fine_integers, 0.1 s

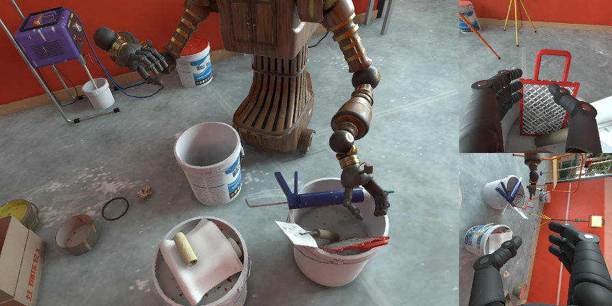R 553 -149 747, 8 92 -37, 3 37 93, 45, tips 0 -32 145, 23 30 146, 0 30 146, -23 30 146. L 573 564 417, 68 58 -45, 65 -76 -1, 44, tips 0 32 145, 23 -30 147, 0 -30 147, -23 -30 147. Camera 1145 510 1204, -57 -42 -71, -48 87 -13
55256,-14941,74656,1139,25605,17292,4464,0,-3225,14470,2303,3009,14644,0,3009,14644,-2303,3009,14644,57306,56383,41673,-22530,-8296,-13822,4421,0,3186,14492,2303,-3005,14651,0,-3005,14651,-2303,-3005,14651

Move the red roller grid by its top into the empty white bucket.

55230,-14973,74615,1152,25601,17288,4444,0,-3219,14478,2303,3006,14645,0,3006,14645,-2303,3006,14645,58472,57157,41435,-22536,-8392,-13931,3506,0,2686,14492,2303,-2505,14651,0,-2505,14651,-2303,-2505,14651
